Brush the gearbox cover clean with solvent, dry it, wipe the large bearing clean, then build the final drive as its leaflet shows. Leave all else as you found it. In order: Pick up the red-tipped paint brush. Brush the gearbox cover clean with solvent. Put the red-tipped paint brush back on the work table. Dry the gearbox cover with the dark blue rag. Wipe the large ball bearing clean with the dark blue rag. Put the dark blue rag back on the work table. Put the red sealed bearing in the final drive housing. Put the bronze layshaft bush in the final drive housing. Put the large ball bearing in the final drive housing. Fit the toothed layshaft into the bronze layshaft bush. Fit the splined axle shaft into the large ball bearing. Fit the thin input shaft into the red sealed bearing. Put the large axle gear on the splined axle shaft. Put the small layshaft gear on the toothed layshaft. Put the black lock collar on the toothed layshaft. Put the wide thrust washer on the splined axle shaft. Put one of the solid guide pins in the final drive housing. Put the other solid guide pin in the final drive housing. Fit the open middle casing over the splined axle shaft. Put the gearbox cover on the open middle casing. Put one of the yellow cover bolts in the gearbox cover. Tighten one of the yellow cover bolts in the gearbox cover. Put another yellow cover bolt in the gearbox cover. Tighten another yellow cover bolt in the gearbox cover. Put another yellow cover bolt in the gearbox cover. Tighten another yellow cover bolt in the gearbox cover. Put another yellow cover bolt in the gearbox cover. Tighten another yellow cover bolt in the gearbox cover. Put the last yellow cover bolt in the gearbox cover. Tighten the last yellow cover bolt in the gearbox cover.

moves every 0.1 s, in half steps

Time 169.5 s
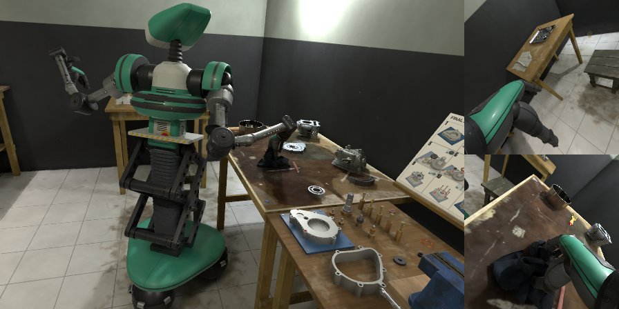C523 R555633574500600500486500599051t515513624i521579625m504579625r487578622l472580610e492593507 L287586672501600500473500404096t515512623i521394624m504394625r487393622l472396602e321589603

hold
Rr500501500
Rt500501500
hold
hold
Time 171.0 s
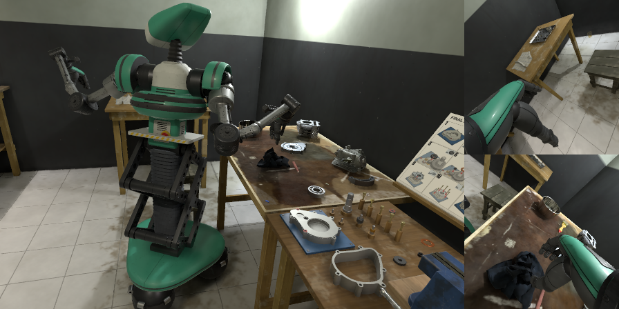C523 R555610574501600501486499599050t515514625i521580625m504580625r487580621l472582609e498589505 L287586672501600500473500404096t515512623i521394624m504394625r487393622l472396602e321588603

R500480500
R500494500
hold
hold
B498499499
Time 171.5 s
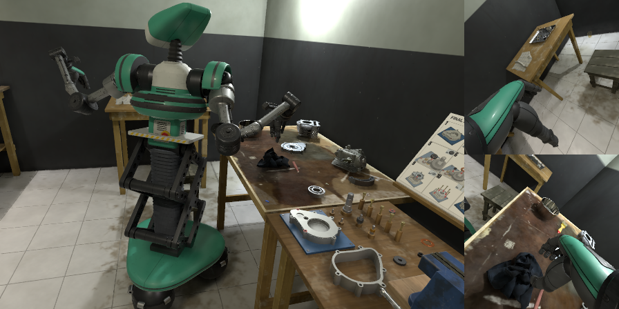C523 R555608574500600501486500599050t515514625i521580625m504580625r487580621l472582609e499589505 L287586672501600500473500404096t515512623i521394624m504394625r487393622l472396602e321588603

B493496496
B485491492
R502500496500500500500 B477486487
B470482483
B464478480
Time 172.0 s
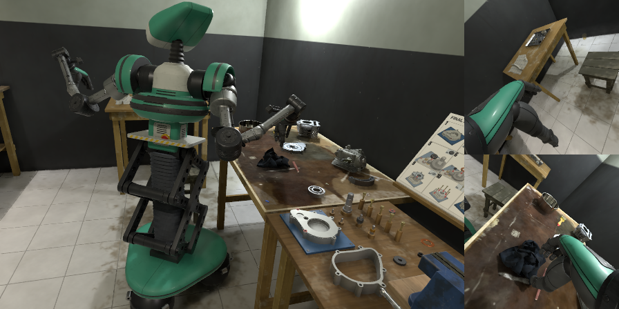C523 R559608556500600500490500600050t515514625i521580625m504580625r487580621l472582609e500589492 L295586666501600499468500405096t515512623i521394624m504394625r487393622l472396602e325588597

B458475477
B453473474
B450471472
B449470472
B449470472
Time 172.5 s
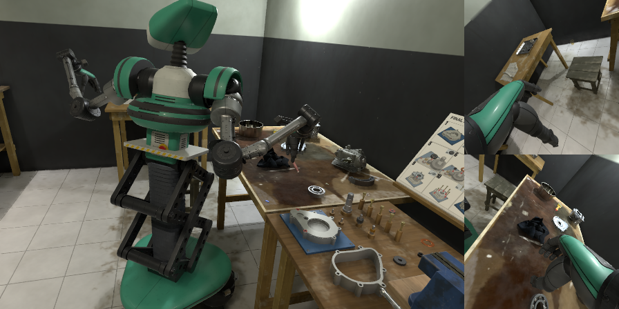C523 R564608515500600500500500600050t515514625i521580625m504580625r487580621l472582609e499589458 L312586650501600500459500409096t515512623i521394624m504394625r487393622l472396602e335588579

B449471472
B452472473
B456474475
B461476478
B466480481
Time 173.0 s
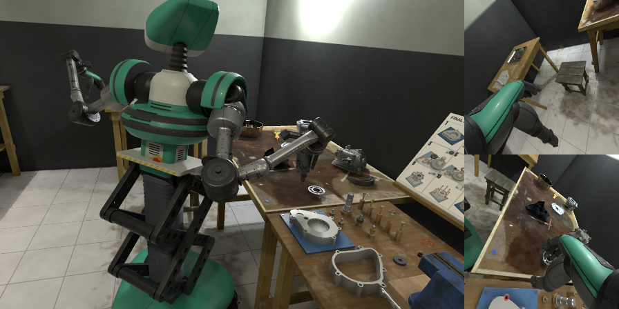C523 R565608477500600500509500600050t515514625i521580625m504580625r487580621l472582609e494589425 L326586634501600500451500413096t515512623i521394624m504394625r487393622l472396602e343588561

B474484485
B481489490
B489494495
hold
hold
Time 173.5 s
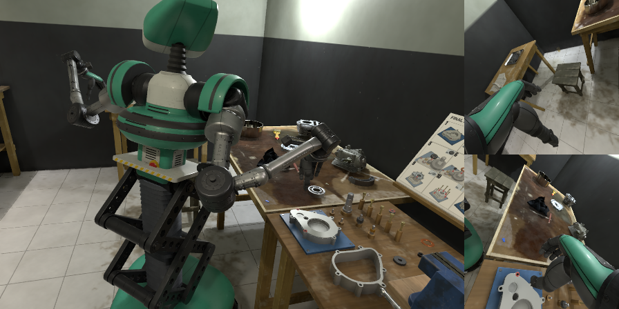C523 R564608466501600500512500599050t515514625i521580625m504580625r487580621l472582609e492589414 L329586629501600500449500414096t515512623i521394624m504394625r487393622l472396602e345588554

hold
hold
hold
hold
hold
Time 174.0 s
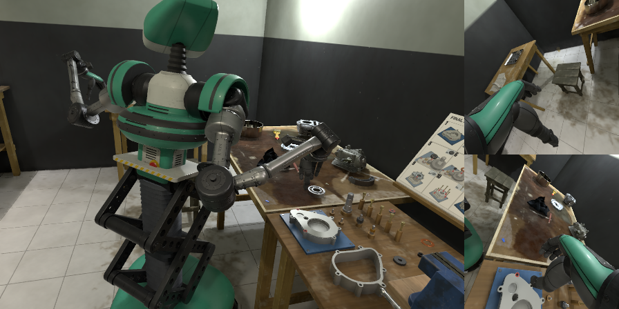C523 R564608466501600500512500599050t515514625i521580625m504580625r487580621l472582609e492589414 L330586629501600499449500414096t515512623i521394624m504394625r487393622l472396602e345588554

hold
R503498503501500499500
R507494510506500497500
R513488520512498495500e509498498
R521478532519498491500e510496496
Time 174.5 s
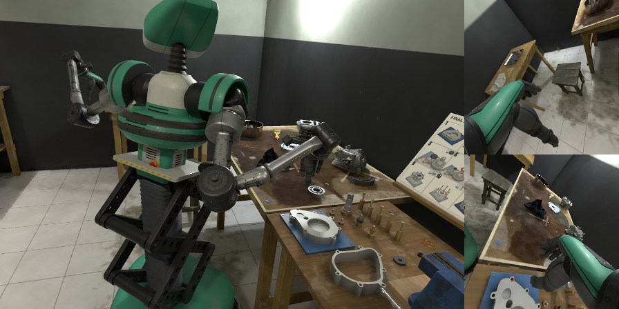C523 R566607470503600506511494599050t515514625i521580625m504580625r487580621l472582609e493589414 L329586629501600499449500414096t515512623i521394624m504394625r487393622l472396602e345588554

R529470544526500487500e513494496
R537458553533500483500e516496497
R542448559539502483500e521498497
R548434565545504481500e523496495
R552422566550508481500e527494497
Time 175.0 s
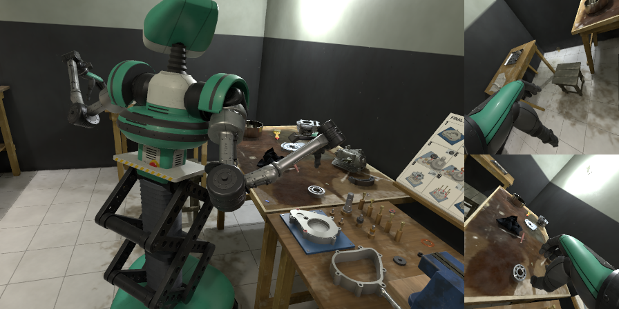C523 R578593486518591538509460591050t515514625i521580625m504580625r487580621l472582609e499587412 L330586629501600499449500414096t515512623i521394624m504394625r487393622l472396602e345588554

R558410564556512481500e527494497
R564400555559516482500e531494499
R570392544560520486500e537494499
R576388533561526490500e538492500
R583390520563532495500e540490502
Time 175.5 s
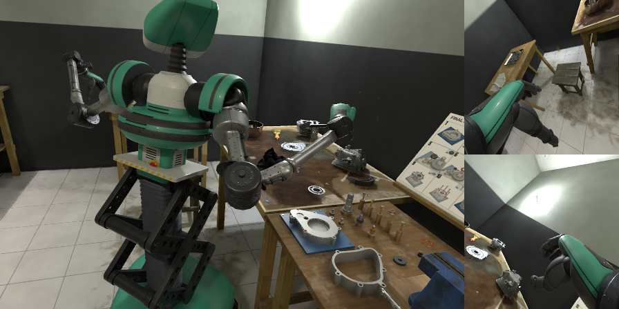C523 R597564500538558572515419556050t515514625i521580625m504580625r487580621l472582609e508585411 L330586629501600499449500414096t515512623i521394624m504394625r487393622l472396602e345588554

R589396503561536502500e540490502
R596412486558542507500e539494505
R600428474553546514500e542492508
R601450465549546521500
R600474458543548526500e541490509
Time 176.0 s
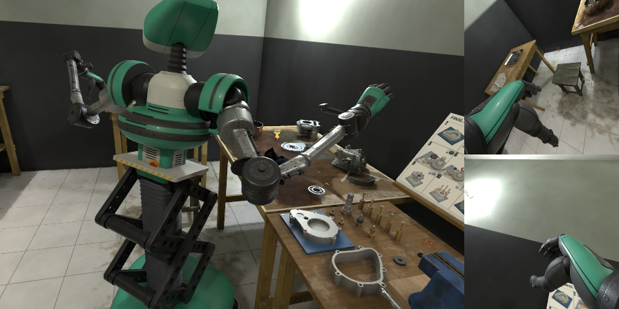C523 R623544495562528573537407504050t515514625i521580625m504580625r487580621l472582609e519581412 L330586629501600499449500414096t515512623i521394624m504394625r487393622l472396602e345588554

R594496455535548533500e539486508
R587520456528546540500e538488509
R576538458522544542500e536488510
R563550462516542545500e535484509
R548560467511538544500e532484509
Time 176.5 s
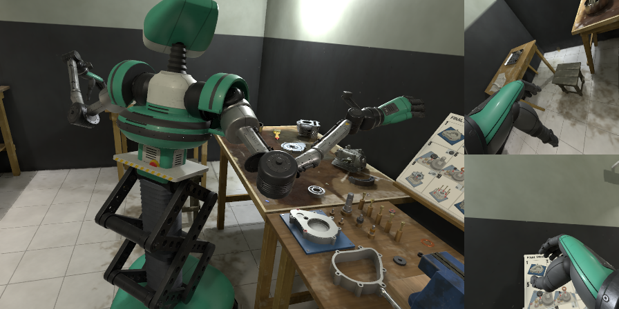C523 R644553483575540552562429466050t515514625i521580625m504580625r487580621l472582609e529577414 L330586629501600499449500414096t515512623i521394624m504394625r487393622l472396602e345588554

R535566473505532544500e531486510
R522564480504528543500e528488510
R512560484501524540500e524488508
R505554487498518534500e522488510
R500546492497514530500e517490506
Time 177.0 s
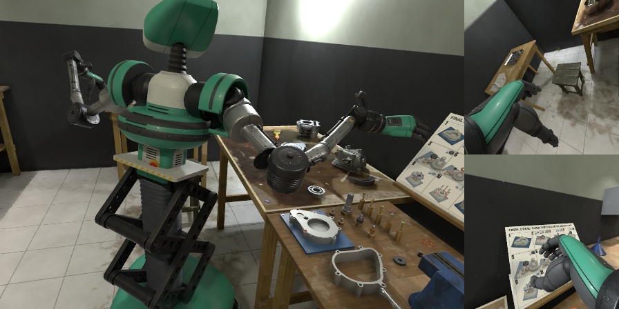C523 R648570478567564538573453450050t515514625i521580625m504580625r487580621l472582609e535574417 L330586629501600499449500414096t515512623i521394624m504394625r487393622l472396602e345588554

R496538493497510524500
R496526496498508518500
R497516497
R499504499498502504500
hold
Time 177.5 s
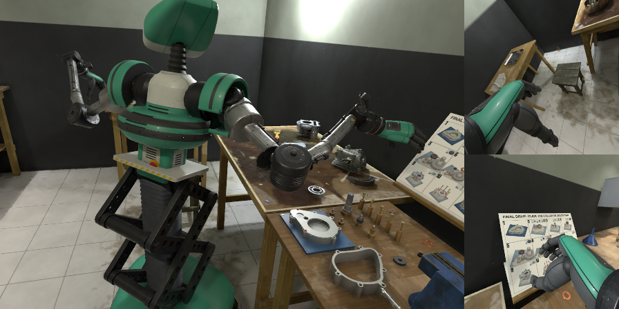C523 R647575476561572533575461447050t515514625i521580625m504580625r487580621l472582609e537573417 L330586629501600499449500414096t515512623i521394624m504394625r487393622l472396602e345588554

R500498500
hold
hold
R500506500500502503500
R494522497498506515500
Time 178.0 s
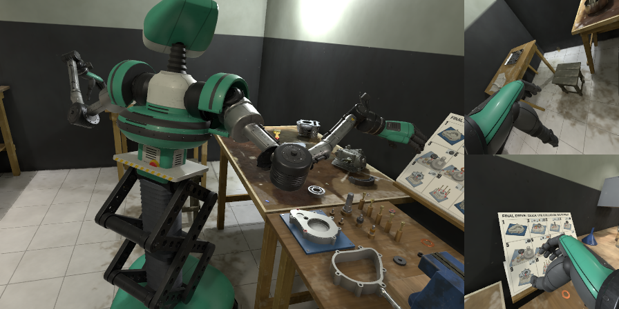C523 R646576476560573533575462446050t515514625i521580625m504580625r487580621l472582609e538573417 L329586629501600499449500414096t515512623i521394624m504394625r487393622l472396602e345588554

R485546495496512531500
R471566492491516546500
R455576492487516557500
R442572493484514560500
R439556496485510554500
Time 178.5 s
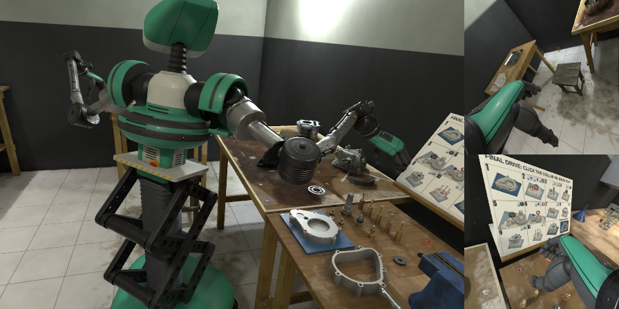C523 R634594474525595518578491438050t515514625i521580625m504580625r487580621l472582609e543570420 L330586629501600499449500414096t515512623i521394624m504394625r487393622l472396602e345588554

R451536496487506542500
R473518497492504524500
hold
R497500500500500503500
hold
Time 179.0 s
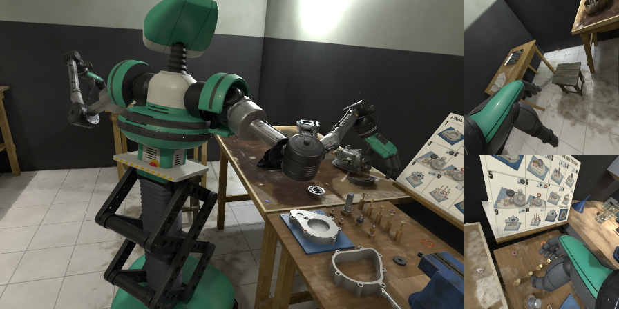C523 R629597473511598513577500436050t515514625i521580625m504580625r487580621l472582609e546568422 L330586629501600499449500414096t515512623i521394624m504394625r487393622l472396602e345588554

hold
Ri500501501m500499500
Rt500495501i499507502m500491497r500495499l500499500
Rt500485501i497516501m501477483r501478490l502485498
Rt500478499i495521498m502469464r502465471l506465485
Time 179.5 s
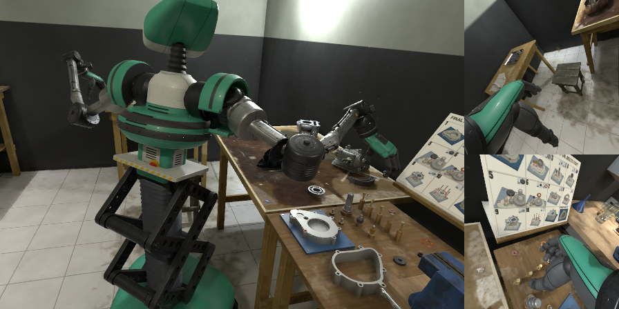C523 R629597473511598514577500437058t515504626i519592627m504561614r488564615l474572608e546568422 L330586629501600499449500414096t515512623i521394624m504394625r487393622l472396602e345588554

Rt500480498i495517497m502476460r502468456l506460464
Ri497510497m501488472r502484458l504475456
Rr501496479l501492471
Rm500499493l500500488
Rt500499500m500500495r500500498l501500497
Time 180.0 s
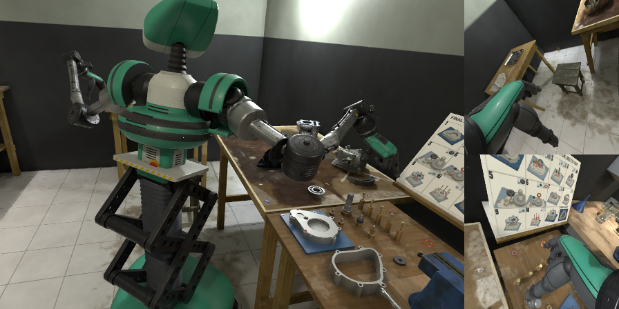C523 R629597473511598514577500437070t515488623i515603624m506543576r490540570l478538563e546568422 L330586629501600499449500414096t515512623i521394624m504394625r487393622l472396602e345588554

Rl501500498
Rr500501497l500501497
Rr500500498
R508514500500504500500t500505501i500494501r500500498
R521538502500510500500t500511501i500489501
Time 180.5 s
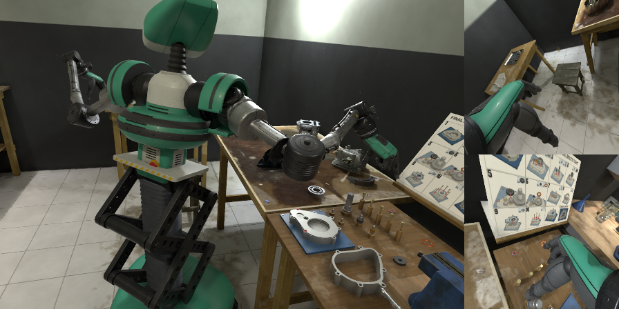C523 R630599473511598513576500435065t515491624i515598626m506543574r490540567l478539560e546568422 L329586629501600499449500414096t515512623i521394624m504394625r487393622l472396602e345588554

R535566506500516500500t500514501i500489500
R546590509500524500500t500512497
R553606511500528500500t500511491i500493490
R556612511501528501500t501513483i501489483
R556606511501526501500i501490484
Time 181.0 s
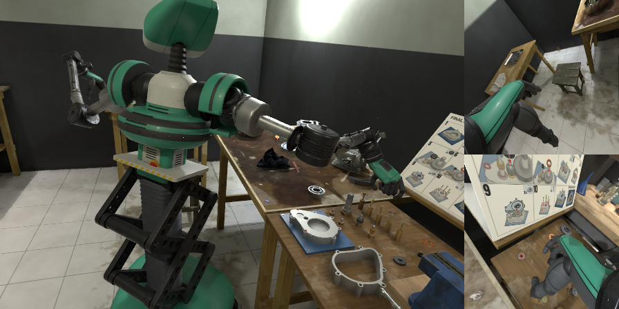C523 R643625476513599511560501420033t516513612i516580613m506543574r490540566l478539560e557563432 L330586629501600499449500414096t515512623i521394624m504394625r487393622l472396602e345588554

R553594508500524500500t501511491i501491491
R551568505499520499500t500506498i499501500
R548542505t500506498i501495498m500500499r500500499l500500499
R534520507t500500499i501497499m501500500r500501500l501500500
R514506504t500502500i500498499
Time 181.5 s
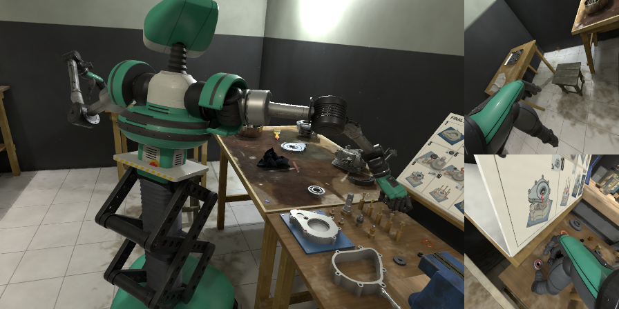C523 R654638477514599508551500414022t516521606i517573607m506543574r490540566l479539559e570549456 L330586630501600499449500414096t515512623i521394624m504394625r487393622l472396602e345588554

Ri500496500
Rt500502500i500496500
hold
Rt501505498i501495498m499500499r500500499l500500499
R500508500t500501500i500500501m499500500r500499500l499500500
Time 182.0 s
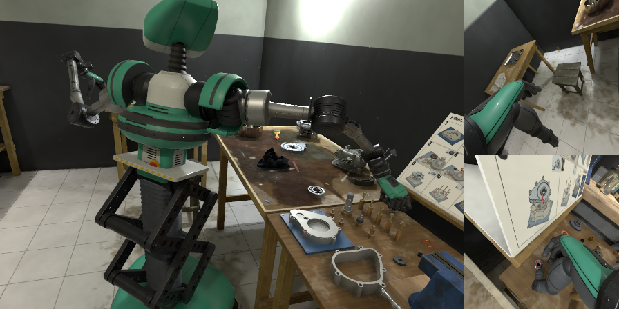C523 R654638477515599509551500414015t517525606i517567606m506543574r490541566l479539559e570549456 L330586629501600499449500414096t515512623i521394624m504394625r487393622l472396602e345588554

R501524499t500502500i500497500r500500499l500500499e506496524
R503526497t500499501i499502501r500500501l500500501e507496529
R501514499499500499500r499500500
Ri500502500r500500501
hold
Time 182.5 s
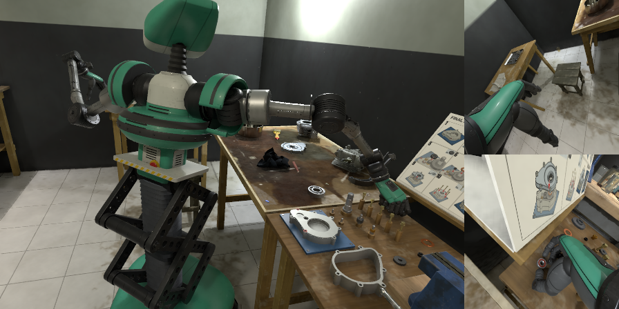C523 R654642477515598508551499414017t517525607i517569608m506543574r490540567l479539560e571548460 L330586630501600499449500414096t515512623i521394624m504394625r487393622l472396602e345588554

hold
Rr500500499
hold
R500504500
R500506500
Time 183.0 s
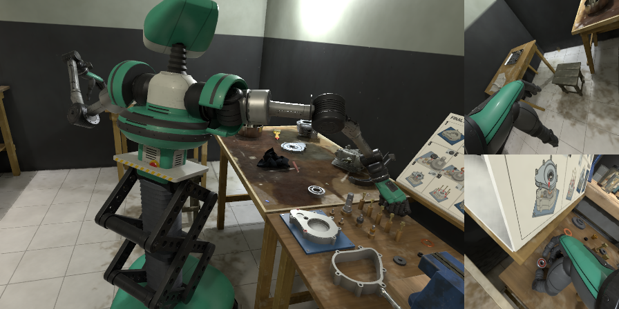C523 R654643477515599508551499414017t517525607i517569608m506543574r490540566l479539560e571548461 L330586629501600499449500414096t515512623i521394624m504394625r487393622l472396602e345588554

R500508500e501494513
R499508499e503494516
R500500500e499504496
R501498499e499508490
Rt500499500
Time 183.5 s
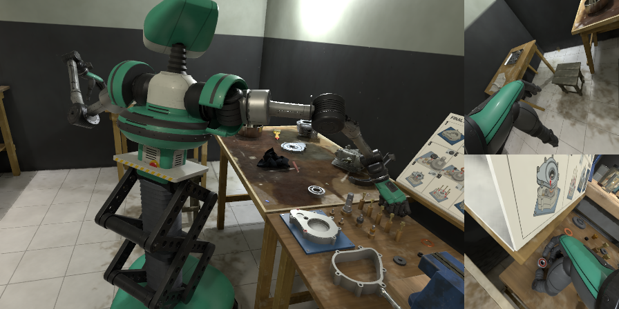C523 R654643477515599508551499414017t517525606i517569607m506543574r490540566l479539560e571549461 L330586629501600499449500414096t515512623i521394624m504394625r487393622l472396602e345589554

hold
hold
hold
R499500499t500503500i500497500
Rt500505500i500495500
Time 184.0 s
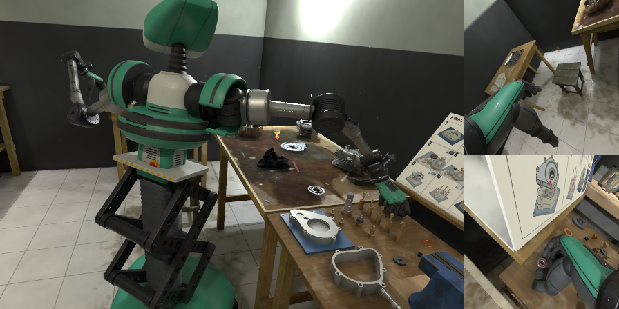C523 R654643477515598508551499414015t517525606i517568607m506543574r490540566l479539560e571549461 L330586629501600499449500414096t515512623i521394624m504394625r487393622l472396602e345588554

hold
Ri501495500
Ri501495500
Rt500502500i500495500
Rt500499500i499500500
